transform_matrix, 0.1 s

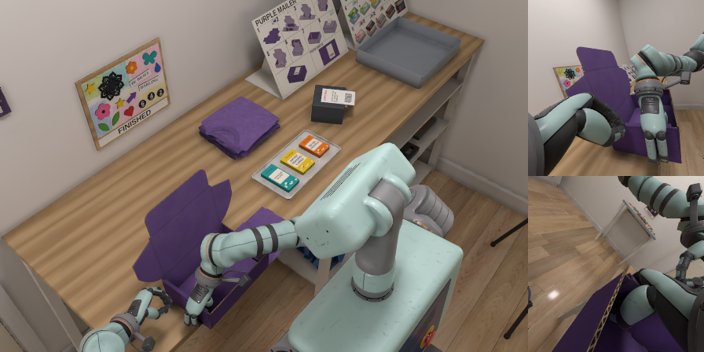R 387 100 822, 0 0 -100, -2 100 0, 4, tips 13 29 102, 17 44 102, 4 46 102. L 430 152 915, -19 -62 -76, -68 64 -36, 0, tips 13 -37 102, 17 -44 104, 3 -46 103. Base. Camera -118 451 1974, 45 -52 -73, -76 -65 0
right matrix: -1.000 -0.015 0.000 0.387 -0.015 1.000 -0.004 0.100 0.001 -0.004 -1.000 0.822; gripper: 0.004; thumb: 0.013 0.029 0.102; index: 0.017 0.044 0.102; middle: 0.004 0.046 0.102
left matrix: -0.706 -0.682 -0.190 0.430 -0.449 0.639 -0.624 0.152 0.547 -0.355 -0.758 0.915; gripper: 0.000; thumb: 0.013 -0.037 0.102; index: 0.017 -0.044 0.104; middle: 0.003 -0.046 0.103
base: 0.000 0.000 0.000

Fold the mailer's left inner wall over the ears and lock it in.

right matrix: -1.000 -0.016 -0.001 0.387 -0.016 1.000 -0.004 0.100 0.001 -0.004 -1.000 0.822; gripper: 0.000; thumb: 0.017 0.058 0.087; index: 0.016 0.019 0.089; middle: 0.004 0.036 0.098
left matrix: -0.799 -0.575 -0.175 0.433 -0.406 0.731 -0.548 0.149 0.443 -0.367 -0.818 0.914; thumb: 0.015 -0.053 0.094; index: 0.017 -0.032 0.098; middle: 0.003 -0.041 0.101
